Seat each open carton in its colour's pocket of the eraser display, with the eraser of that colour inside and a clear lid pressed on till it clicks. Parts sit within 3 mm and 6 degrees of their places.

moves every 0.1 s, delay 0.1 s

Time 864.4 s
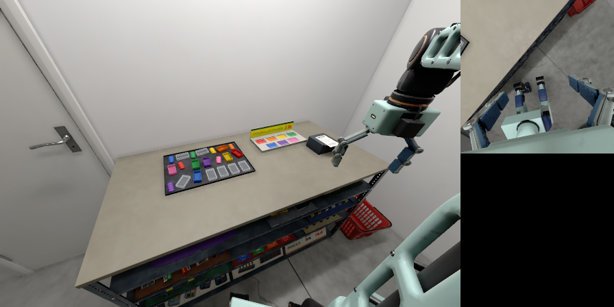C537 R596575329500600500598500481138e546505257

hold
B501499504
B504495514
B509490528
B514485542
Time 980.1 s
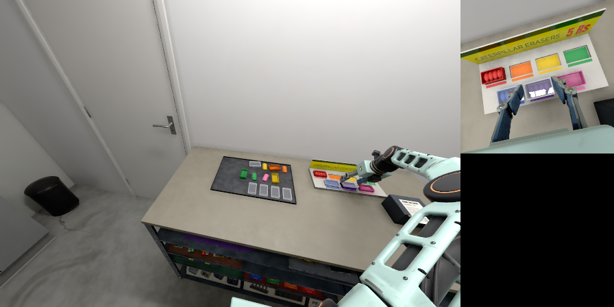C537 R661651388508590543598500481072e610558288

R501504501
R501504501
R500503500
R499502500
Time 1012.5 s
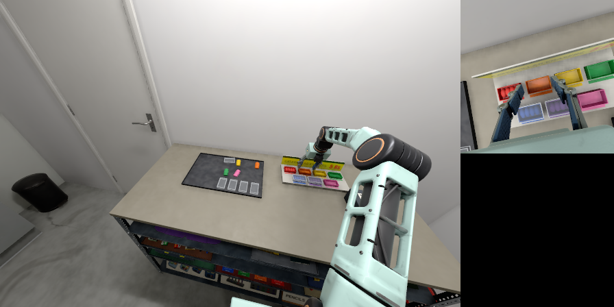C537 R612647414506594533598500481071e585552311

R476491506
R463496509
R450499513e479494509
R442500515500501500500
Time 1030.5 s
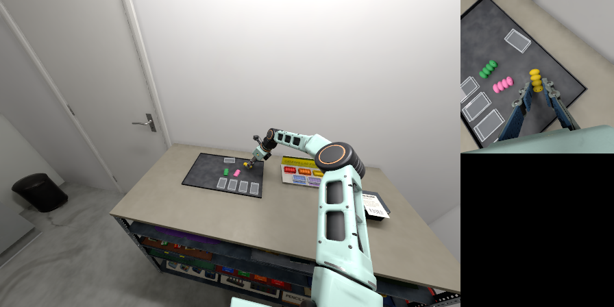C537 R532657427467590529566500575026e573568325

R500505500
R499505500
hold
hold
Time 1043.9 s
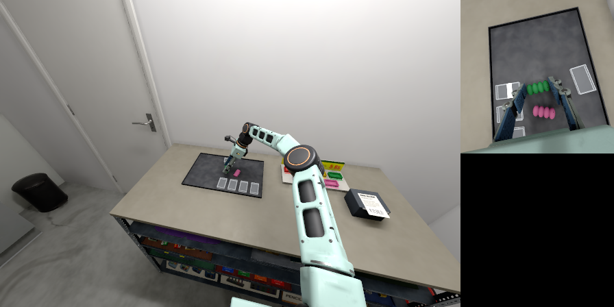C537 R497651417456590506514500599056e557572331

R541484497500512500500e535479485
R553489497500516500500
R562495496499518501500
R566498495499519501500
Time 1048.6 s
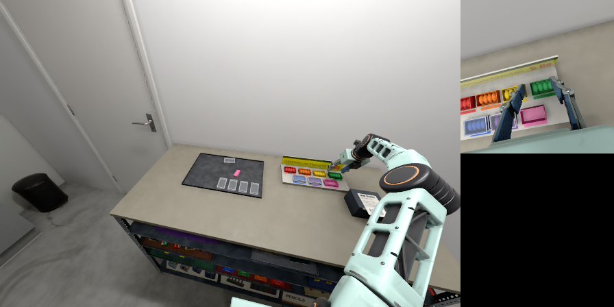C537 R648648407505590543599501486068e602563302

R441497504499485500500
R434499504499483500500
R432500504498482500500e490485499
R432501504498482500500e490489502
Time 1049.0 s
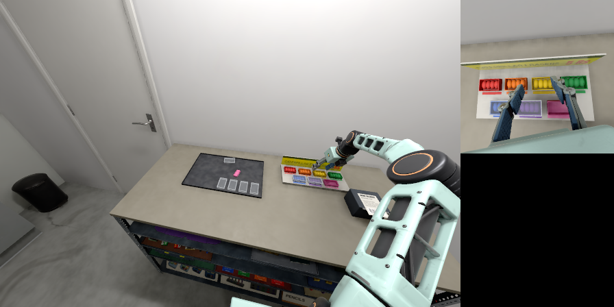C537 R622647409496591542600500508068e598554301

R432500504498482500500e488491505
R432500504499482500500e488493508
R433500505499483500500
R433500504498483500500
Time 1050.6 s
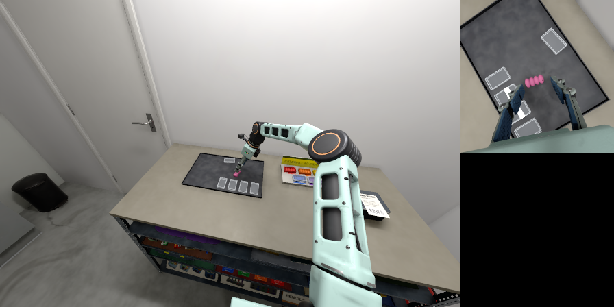C537 R513650415470594517548500588068e563559325

R494505500
hold
hold
hold
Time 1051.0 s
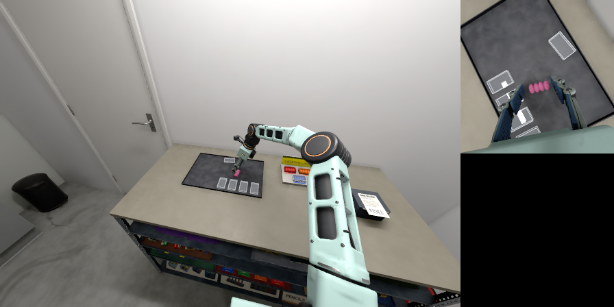C537 R510652415470594516546500589068e562560326

R501507500
R501514500500501501500
R501517500
R500513501
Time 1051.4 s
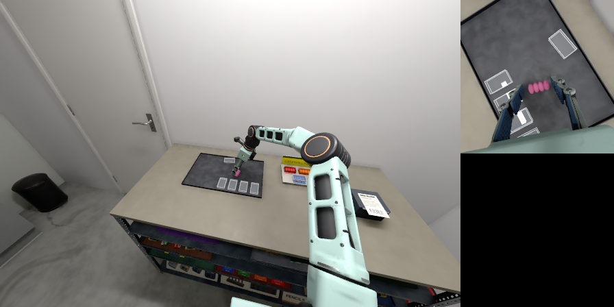C537 R511656415469594516546500589068e563562326

R500509500
R500505500500500500485
hold
hold
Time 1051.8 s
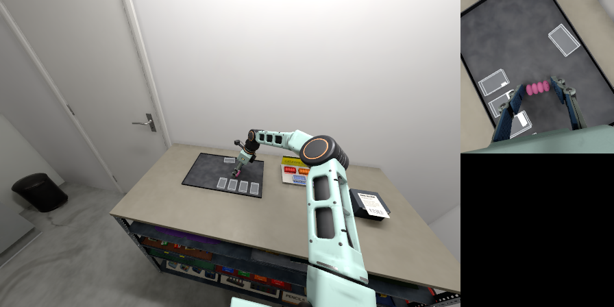C537 R511659416469594516547500589064e563563327

hold
hold
hold
hold
R500496500
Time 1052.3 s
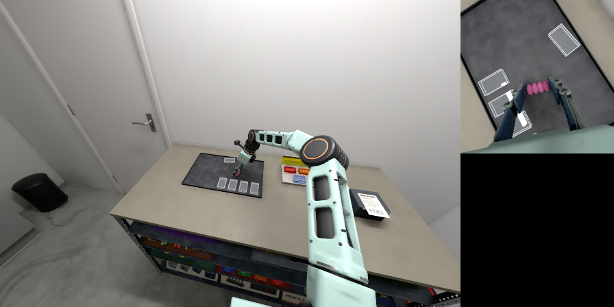C537 R511659416469594516547500589056e563563327

R500491500
R501485500
R504482499500501500500
R513479497500504500500e510487492
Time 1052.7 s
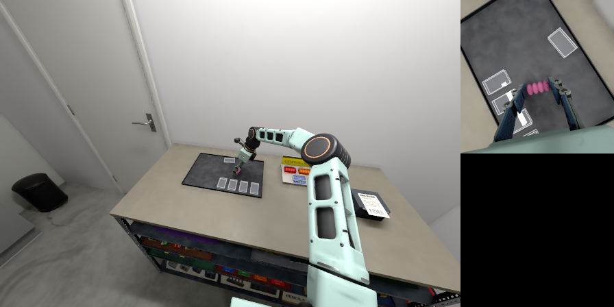C537 R512654415469594516547500588056e563560326

R525479495499507500500
R541484493499511500500
R553490491500515500500
R563495489500518500500
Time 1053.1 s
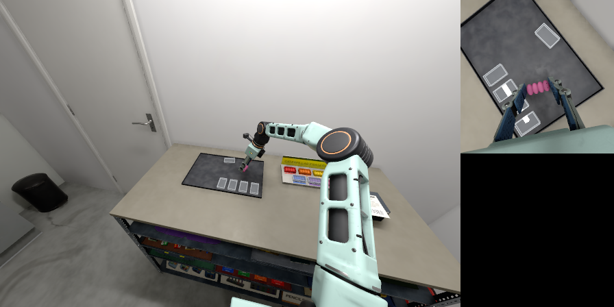C537 R528647413473594521561500580056e572552318

R568498488499519500500
R567500488499519500500
R569501488500520500500
R568501488500519500500e522492478
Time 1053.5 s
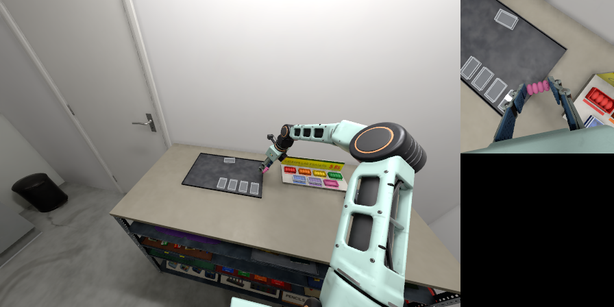C537 R557646407479594528581500558056e582545308

R568500488499519500500e521495480
R568500488499519500500
R568500488499520500500
R569501488500520499500
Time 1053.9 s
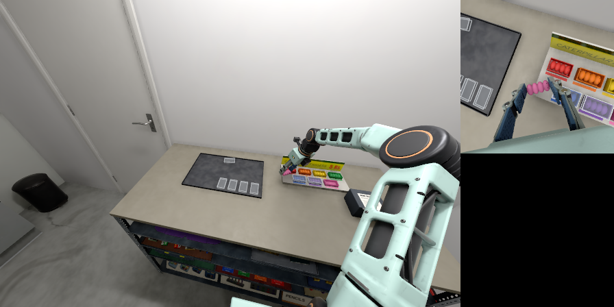C537 R587647402488594532595501533056e590543300

R569501488500520499500
R570500488500520500500
R567500488500519500500
R564502489500518499500
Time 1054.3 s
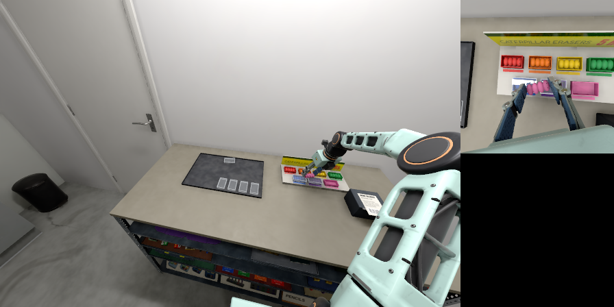C537 R617647397497594534600502503056e595545296

R560503489499517499500e513513497
R549506491499514500500e512515498
R535507494500510500500
R519508497500506499500
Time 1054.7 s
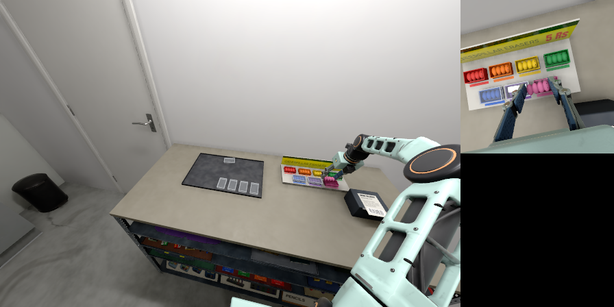C537 R638649393504594533598502483056e600551295

R509507499
R502505500
R500503500
R499502500501501500500
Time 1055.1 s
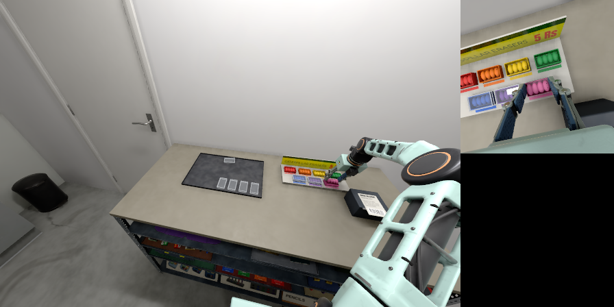C537 R640651392506594533598501481056e601552296

hold
R500500500500500500500
hold
hold
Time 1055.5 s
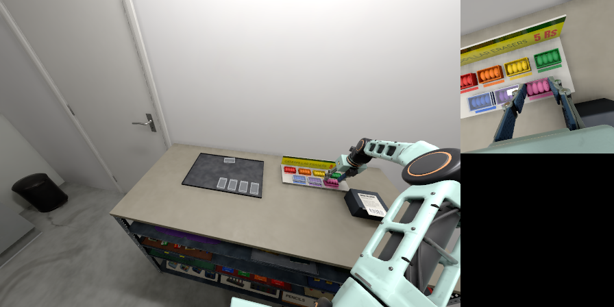C537 R640652392506594533598501480056e601552296

R500501501
R500502501
R500502500
R500501500
R500501500
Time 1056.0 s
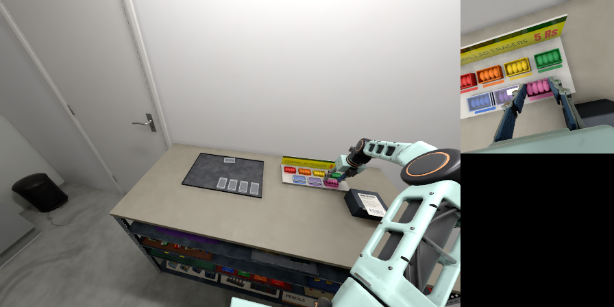C537 R640652393506594533598501480056e601552296

R500501500500500500505
hold
hold
hold
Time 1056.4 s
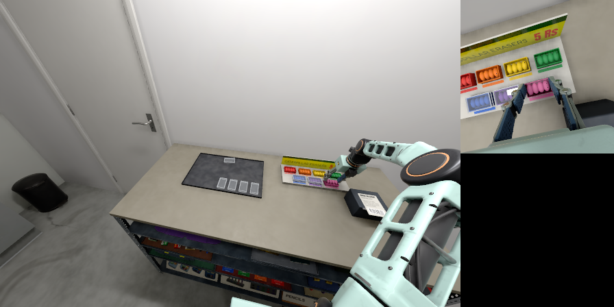C537 R640653393506594533598501480061e601553296

hold
R500498500
R499495500
R496491500500499500500
R491489499500496500517
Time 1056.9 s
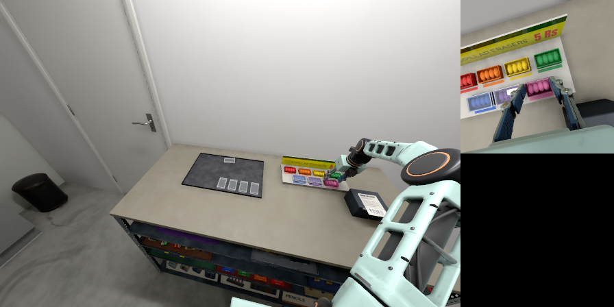C537 R640651393506594533598501480061e601551295

R479489499501491500500
R465491498501485500500
R450493497501479500500
R438497496502474500500
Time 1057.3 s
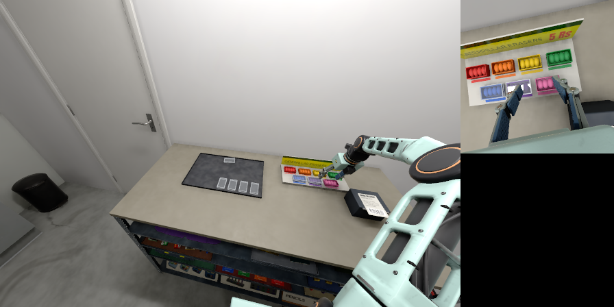C537 R629647392500594535600501497078e599545291

R430499496502471500500
R428500495502470500500
R427500496502469501500e503500496
R427500495501469502500
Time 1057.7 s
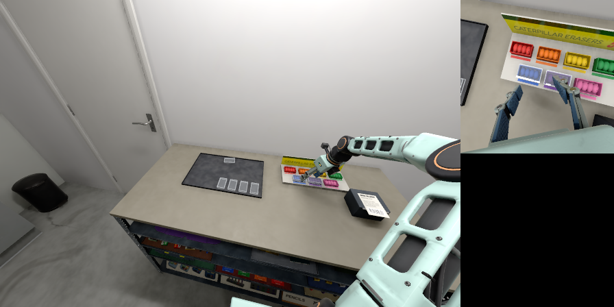C537 R598646390486593535592499539078e598541288

R429501495501470502500
R427501496501470502500
R428501495501470502500
R430501495501470503500
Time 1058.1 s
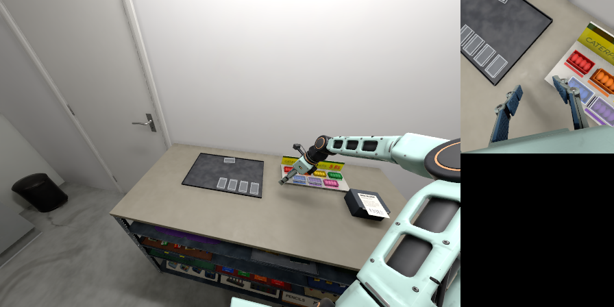C537 R567646388470592526565500576078e597543292

R435504496501472503500
R442508497501475502500e495520524
R454510497500481502500
R468510498500487501500
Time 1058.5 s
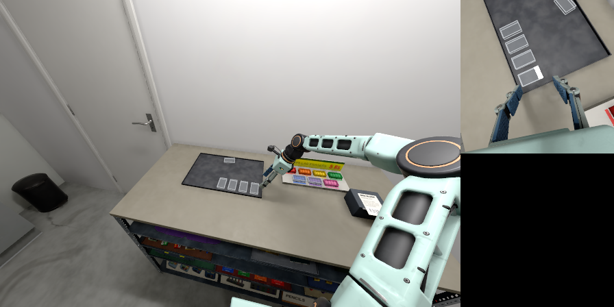C537 R540649387459590513530500595078e594551302

R485508499501494501500
R495505500501498501500
hold
R500501500
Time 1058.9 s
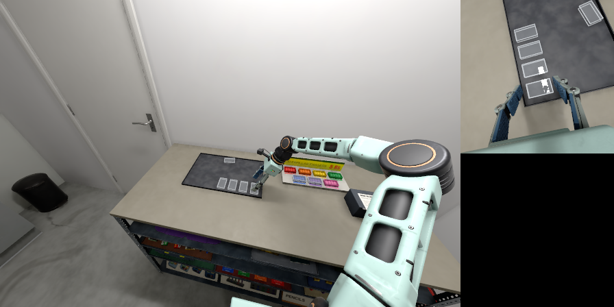C537 R534652386457590510521499598078e594553304

hold
hold
R500507501499500500500
R500514501499501499500
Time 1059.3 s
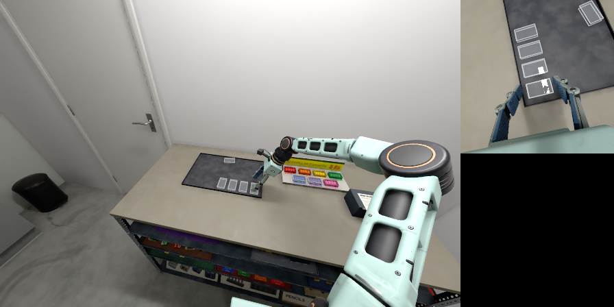C537 R534653386457590510522500598078e594554305

R500516501
R500513500
R500509501
R500506501500500500491
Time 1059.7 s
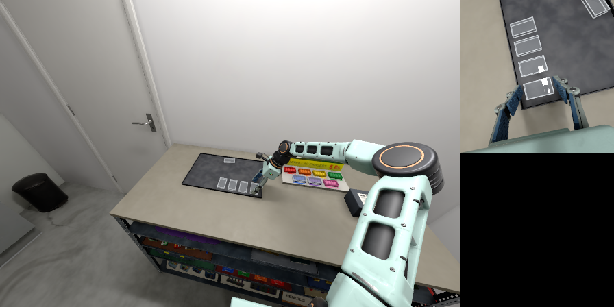C537 R534659386458590510522500597078e593556307

hold
hold
hold
R500499500
R500496500
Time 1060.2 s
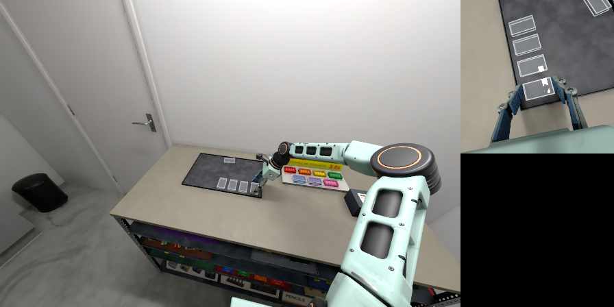C537 R534659387458590510522500597072e593557307

R500491500
R501485500
R504481500500501500500
R512479502500505500500
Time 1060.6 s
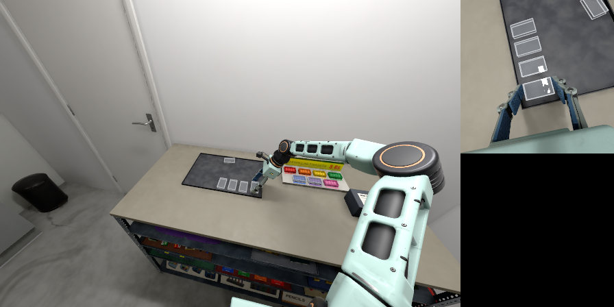C537 R534655387458590510523500597072e593553305

R523480504500509500500
R538484507500513500500
R549489509500518500500
R558494510500522500500e514496481
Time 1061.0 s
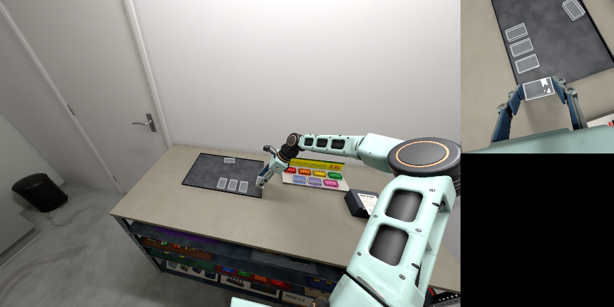C537 R546647389460590516538500593072e596548298

R562498510500523501500e514499483
R563500511500523500500e510499486
R563500511500523499500
R564500511500523499500
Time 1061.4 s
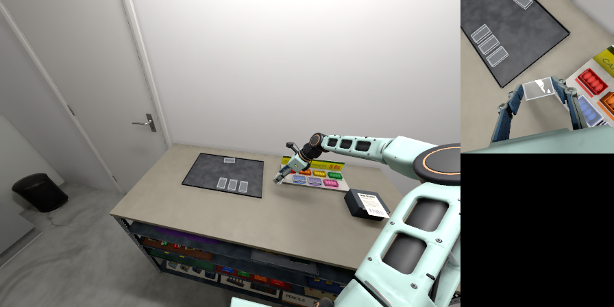C537 R573646393467590529567501574072e601548292

R565500511500524500500
R563500511500524500500
R563500511500524499500
R562500511500523499500
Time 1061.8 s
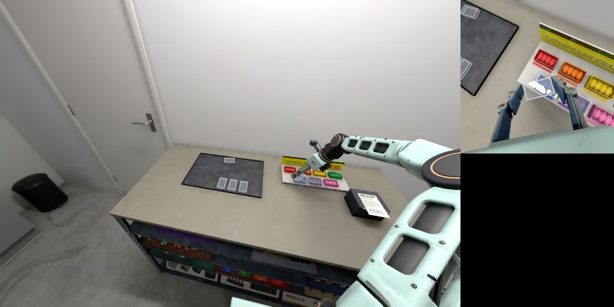C537 R601646398479590538589501546072e603549291

R564500511501524499500
R565500511501524500500
R563499511500523500500
R559501510500522499500
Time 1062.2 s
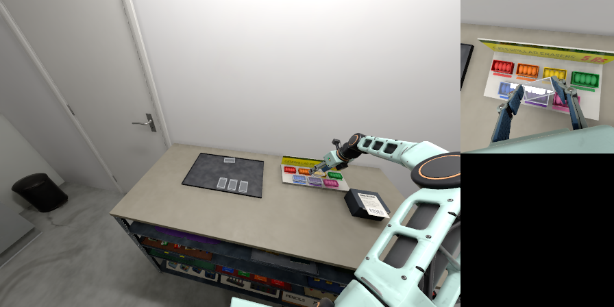C537 R629646403493590543599501513072e603556296

R555503510500521499500
R544505508500517499500
R532507506500512499500
R519508503501507499500
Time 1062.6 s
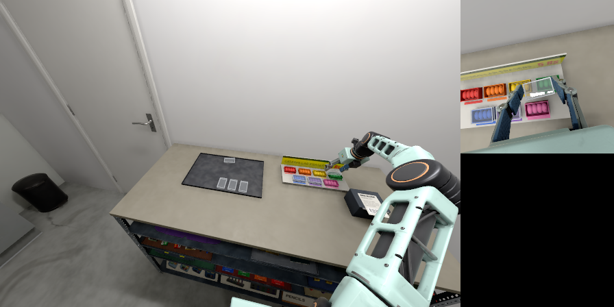C537 R650647406505591542599501485072e603566303

R508508502501503499500
R502506501
R500504500
hold
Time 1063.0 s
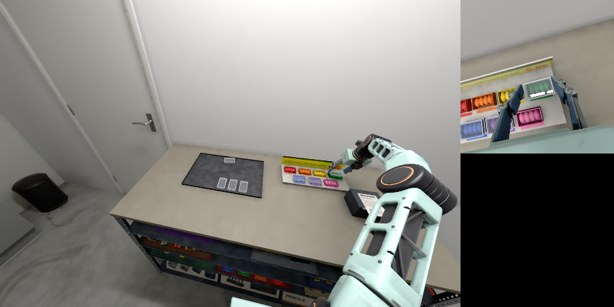C537 R654650407508590543598501481072e603568303

R500501500
hold
hold
R500502500
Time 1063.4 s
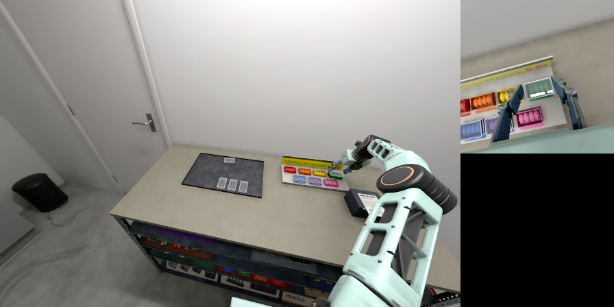C537 R654650407508590543598500481072e603568303

R499505500
R499506500
R500505500
hold
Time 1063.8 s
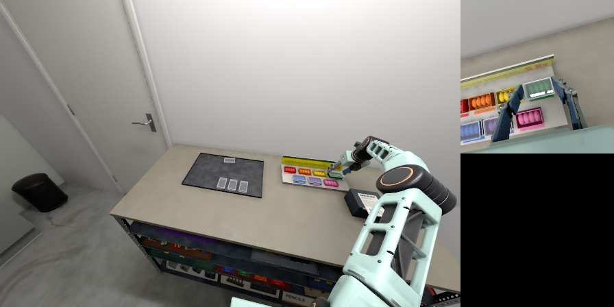C537 R654652407508590543598500481072e603569304

hold
hold
R500501500500501500504
hold
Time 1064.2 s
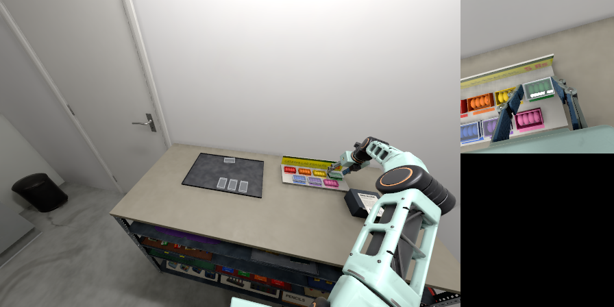C537 R654653407508590543598500480073e603569304

hold
hold
R500497501
R500493502
R500493502
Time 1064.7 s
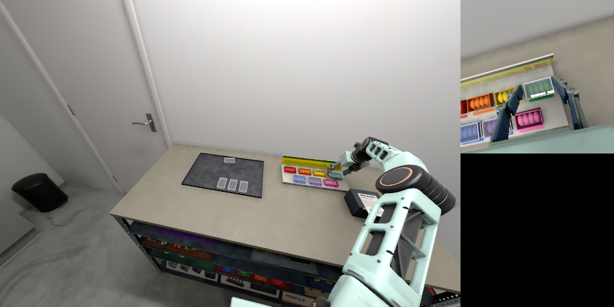C537 R654652407509590543598500480076e603569304

hold
R500500500
hold
hold
R500500500500500500466
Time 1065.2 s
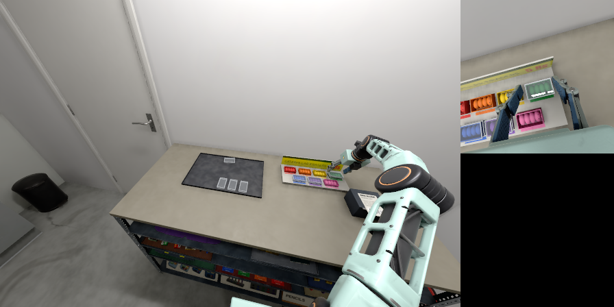C537 R654651407508590543598500480076e603569304

hold
hold
hold
hold
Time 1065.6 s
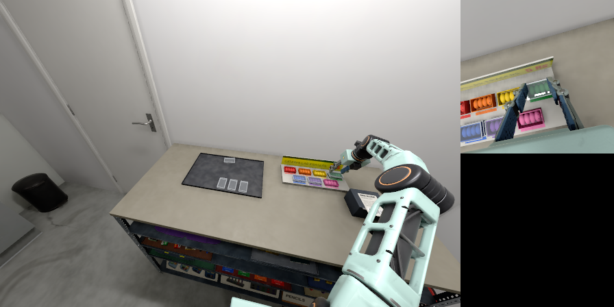C537 R654651407508590543598500480043e603569304

hold
R501501500
R501504500
R501508500
R500512500
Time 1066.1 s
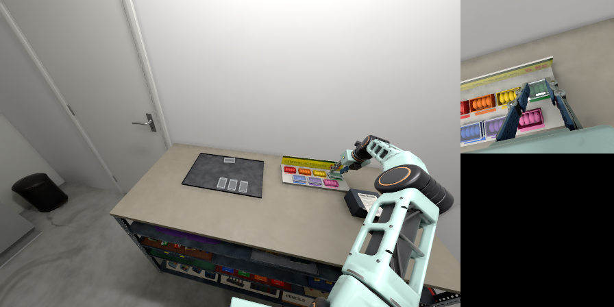C537 R654652407508590543598500480042e603570304

R500514500
R500518500
R500520500
R500519500
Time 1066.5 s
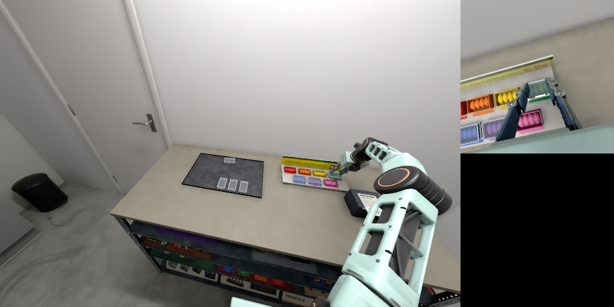C536 R655653408509589544598500480042e604571305

hold
hold
R500508500
R500498500e501500499
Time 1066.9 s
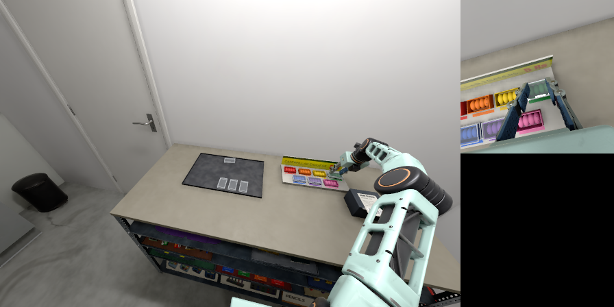C536 R655653408509590544598500480042e604570305

R500494500
R499492500
R496490500500498500500
R491489499499497500536
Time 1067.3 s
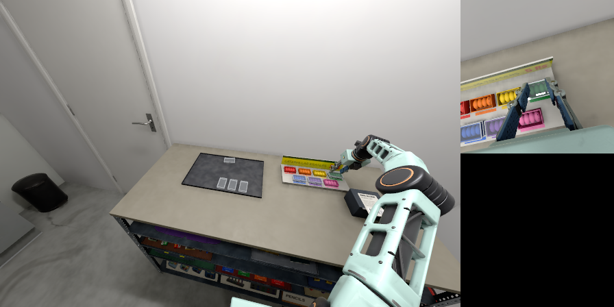C537 R653650407508590543598500481042e603569304

R480490496499493500500
R465491495499489500500
R450493493499484500500
R438497492499480500500
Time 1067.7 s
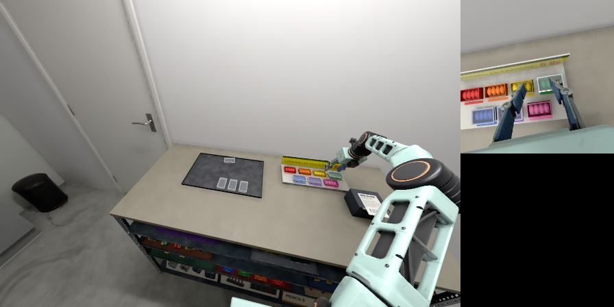C537 R639646406502591542600500497074e602558299

R432500491498477500500
R430500491498476500500
R429500491498476500500e496486493
R430500490498477500500
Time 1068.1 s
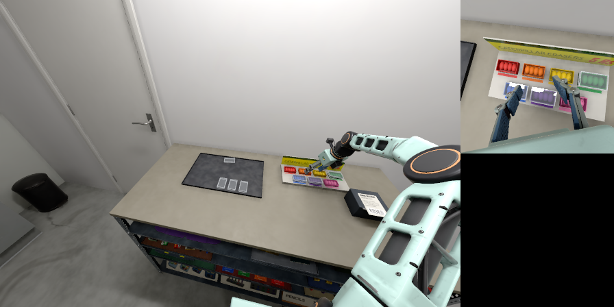C537 R609646401488592538595499531078e600549294

R430500490498477501500
R429501491498476501500
R427501491498476500500
R429500491498477499500
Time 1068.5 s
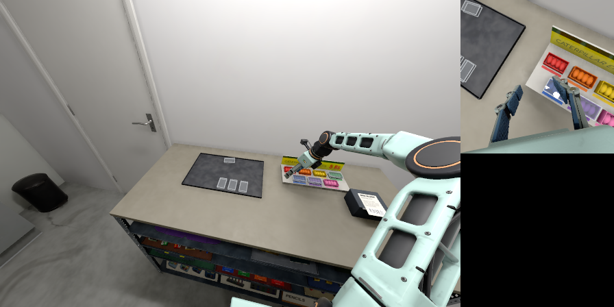C537 R578646397477592530579500561078e595545296

R428500490498476499500
R430500490499476500500e488502514
R429501490499476500500e487504516
R430502490499477499500e483505520
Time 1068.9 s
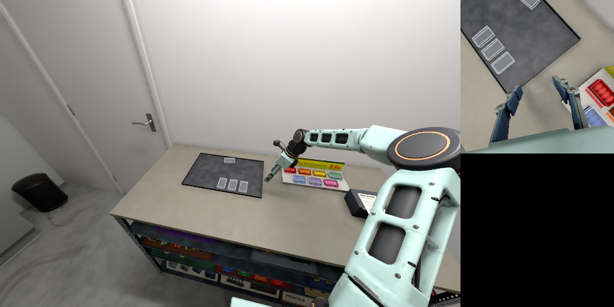C537 R547646393469593519552500585078e589544302

R435506492499479499500
R442509492499481500500
R456510494500485500500
R472510496500491500500
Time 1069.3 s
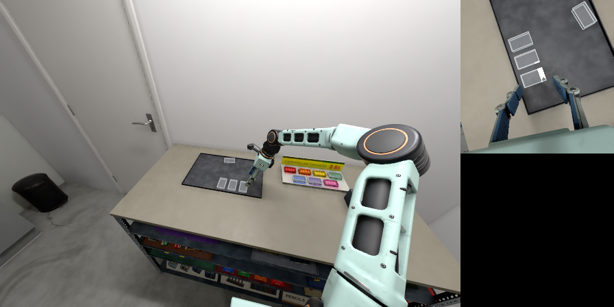C537 R524649390467594509528500596078e582547309

R485509498500495500500
R494507500
R499503500
hold
